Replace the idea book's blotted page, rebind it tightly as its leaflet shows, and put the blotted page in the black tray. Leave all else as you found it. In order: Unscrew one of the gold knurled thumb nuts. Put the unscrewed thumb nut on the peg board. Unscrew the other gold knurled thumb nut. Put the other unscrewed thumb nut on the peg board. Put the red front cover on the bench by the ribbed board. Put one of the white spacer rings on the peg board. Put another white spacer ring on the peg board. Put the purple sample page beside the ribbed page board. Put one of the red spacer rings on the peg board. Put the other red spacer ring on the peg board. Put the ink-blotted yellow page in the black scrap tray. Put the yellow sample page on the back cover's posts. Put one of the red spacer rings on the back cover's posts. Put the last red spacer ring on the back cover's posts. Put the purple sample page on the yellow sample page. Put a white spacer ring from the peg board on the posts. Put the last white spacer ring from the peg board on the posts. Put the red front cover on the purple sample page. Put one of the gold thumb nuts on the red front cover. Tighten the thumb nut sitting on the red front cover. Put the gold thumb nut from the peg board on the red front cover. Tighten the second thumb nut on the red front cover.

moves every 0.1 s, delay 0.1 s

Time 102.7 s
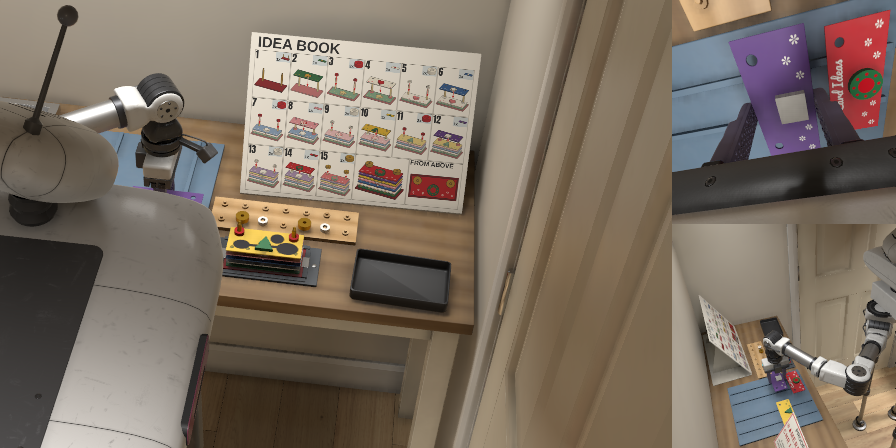C544 R444852618500600500491500400057e369800569

R499514501
hold
hold
hold
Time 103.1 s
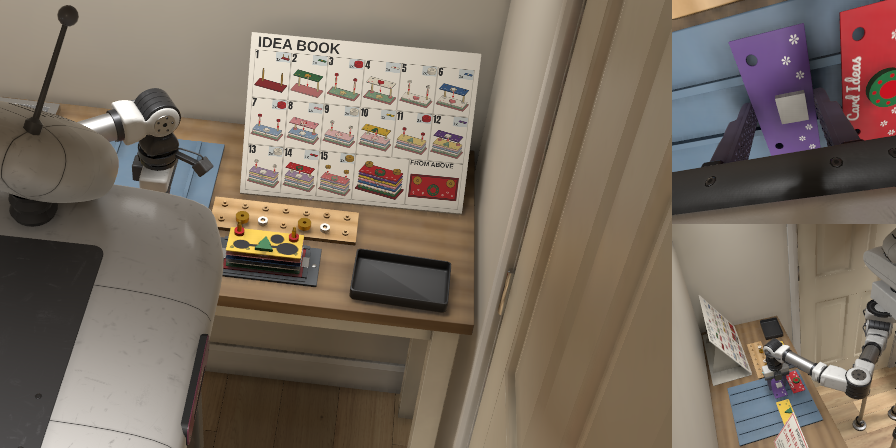C544 R442859619500600500491500400057e368803568

R500500500500500500513
hold
hold
hold
R501499500
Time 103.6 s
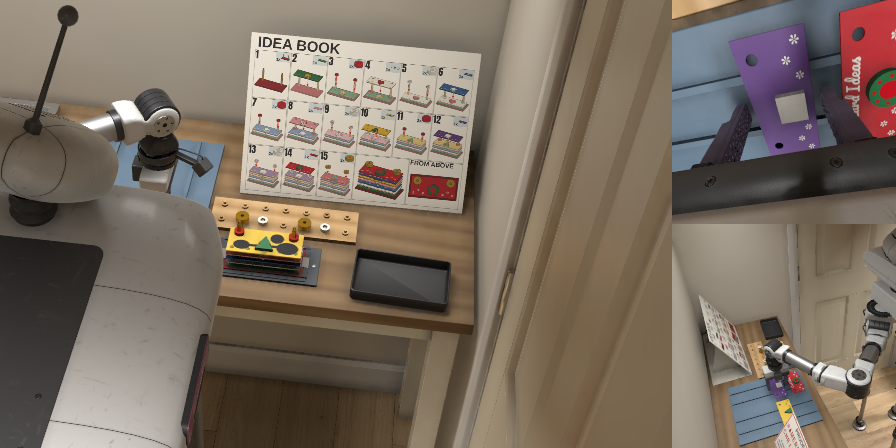C544 R442859619500600500491500400070e368803568

R501491500
R502482499500500499460
R508474495500500499460
R517470490500500500460
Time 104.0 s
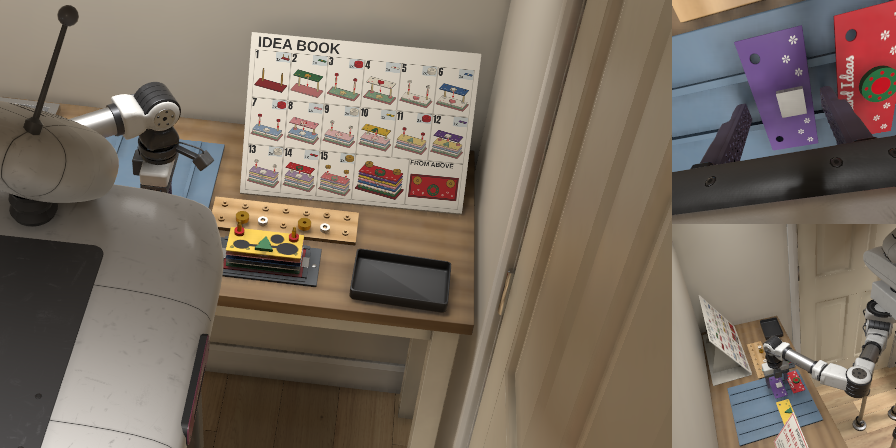C544 R443854619501600500491500400070e368802568

R529473484500500500463
R536479481
R540485478
R542487478e527493517
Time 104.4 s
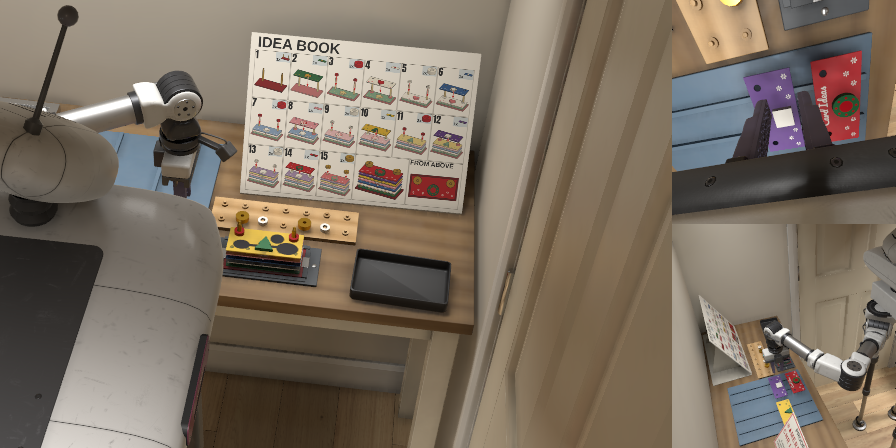C544 R455844612501600500491500400028e373796572

R542491477e529495517
R542494477e529496516
R538497479
R531501483
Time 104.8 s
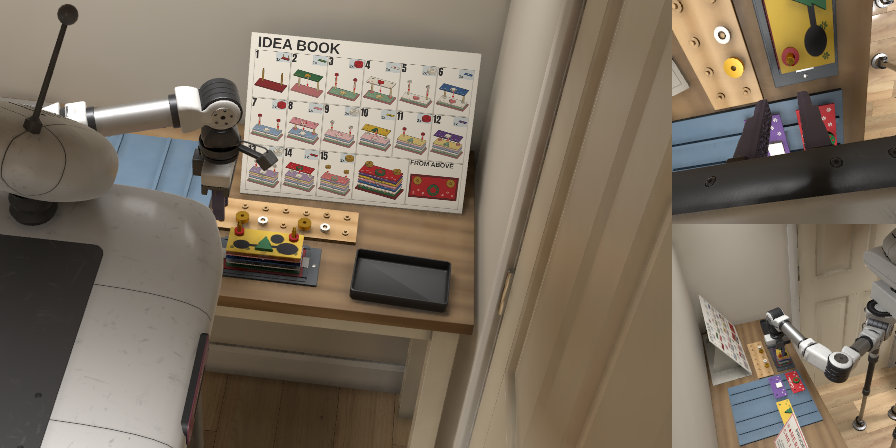C544 R472841603500600500491500400028e384793579

R518512490
R507521497
R500522500
R500516500
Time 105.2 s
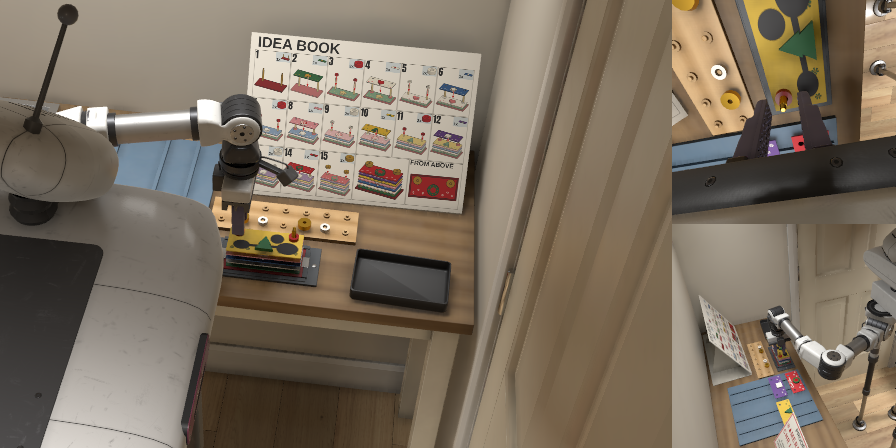C544 R479846600500600500491500400028e390794582

R500508500
hold
hold
R499500500500500500483
hold
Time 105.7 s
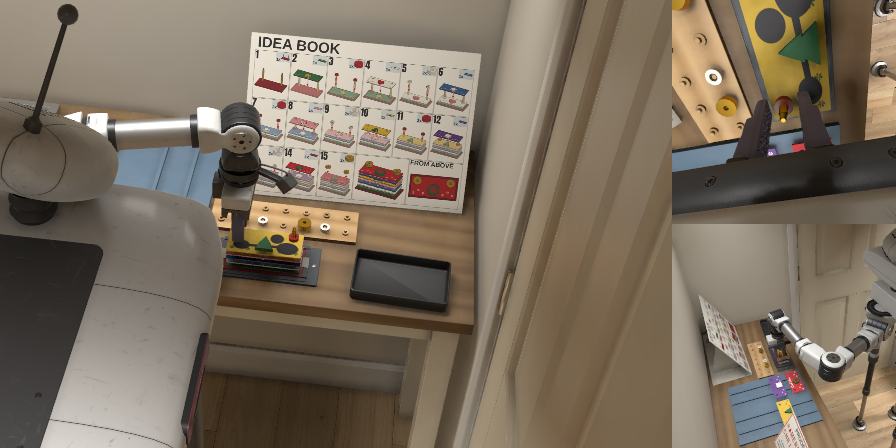C544 R479849600501600500491500400028e390796582

R500500500
hold
hold
hold
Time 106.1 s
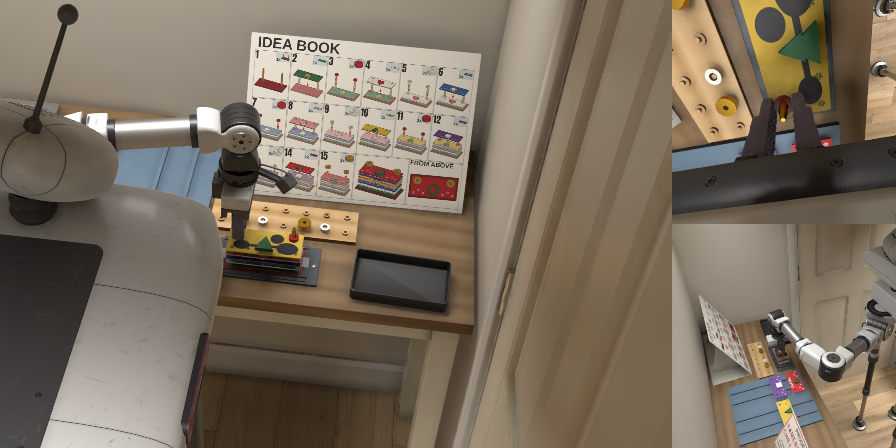C544 R479849600501600500491500400017e390796582

R500498500
R500492500500500501493
R500485500
R500480500
R499480502
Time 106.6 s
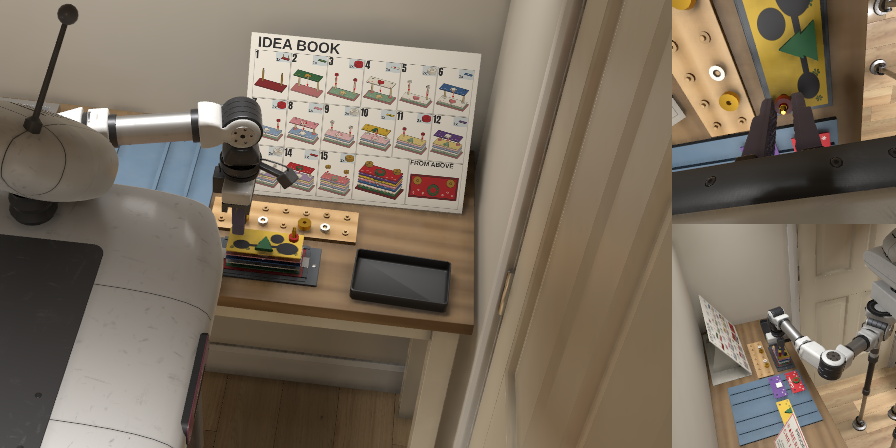C544 R478845600500600500491500400017e391795582

R495485511
R490491522
R485501533
R483510537500501500500
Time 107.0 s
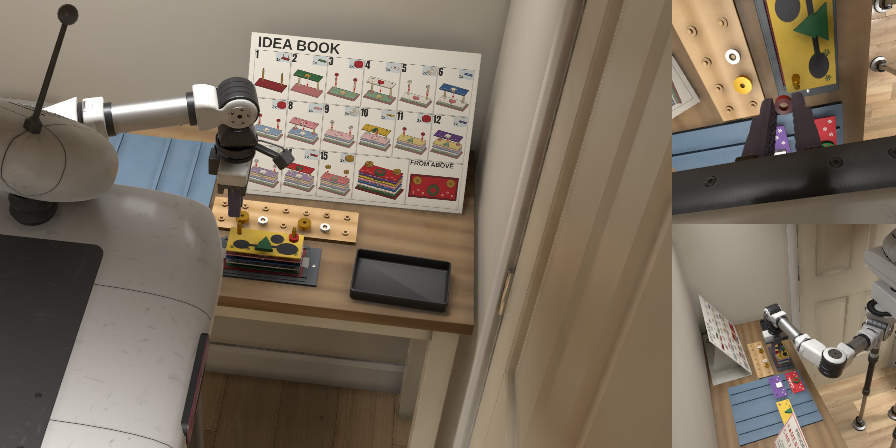C544 R476840606500600500491500400017e390792581

R484522534
R488529527
R493530516
R497524507
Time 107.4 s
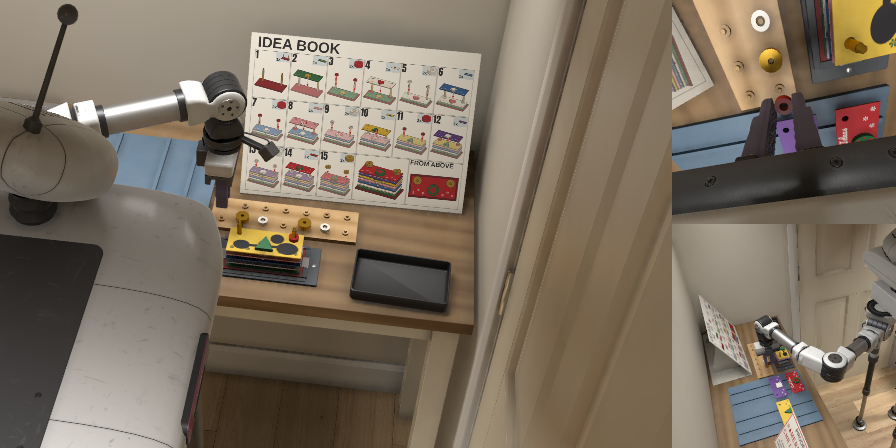C544 R470849618500600499490499400017e388796581

R499514502
hold
hold
hold
R500506499
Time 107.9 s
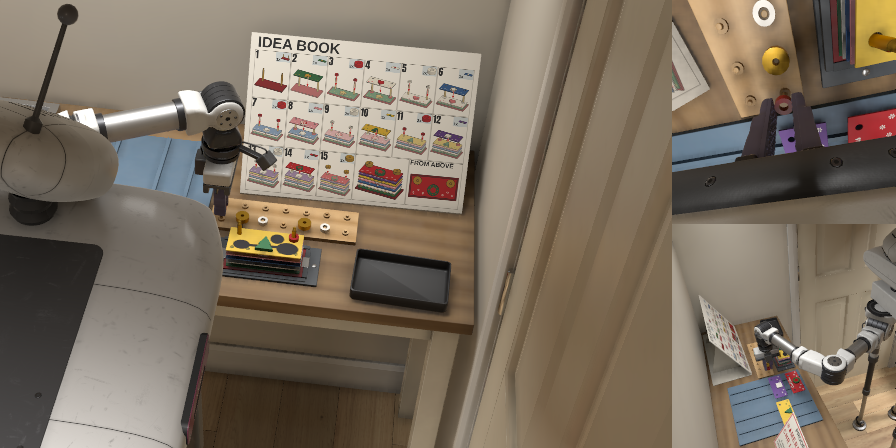C544 R469854619500600500490500400017e388799581

R500512499
R500513499
R500510500
hold
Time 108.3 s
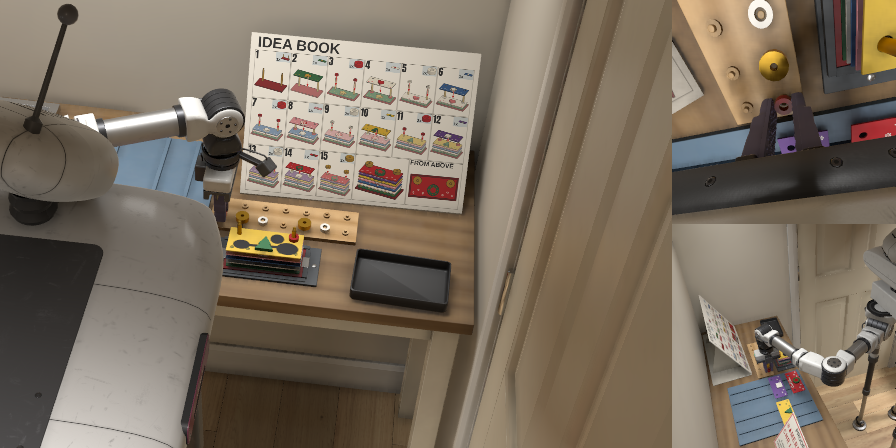C544 R469858619500600500490500400017e388801581

hold
R500500500
hold
R500500500500500500511
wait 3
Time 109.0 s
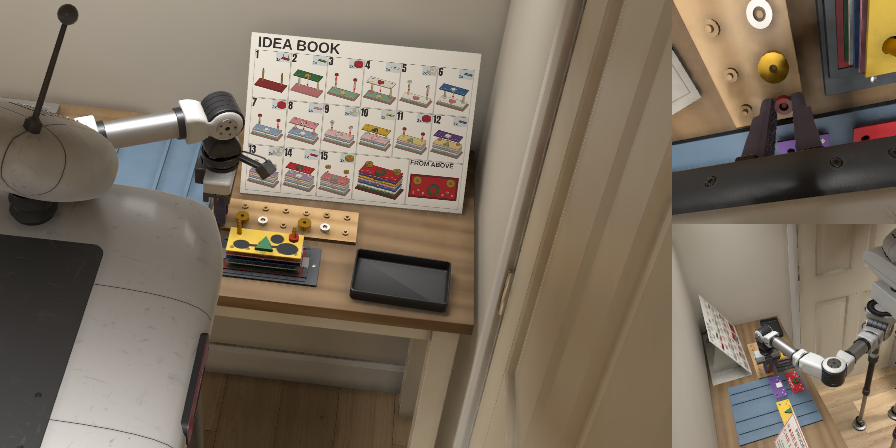C544 R469859619500600500490500400019e388801581

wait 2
R500499500
R500492500e500500500
R501483499
R506472496
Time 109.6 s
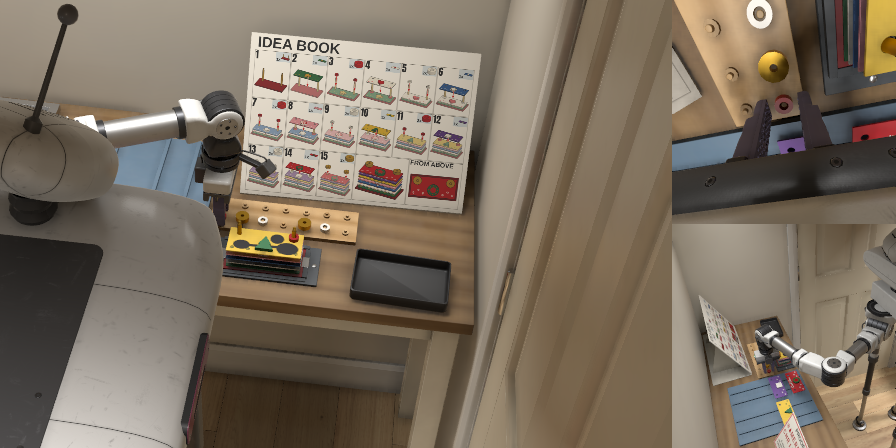C544 R469858619500600500490500400028e388801581

R513465491
R523467484
R532474478
R538483475
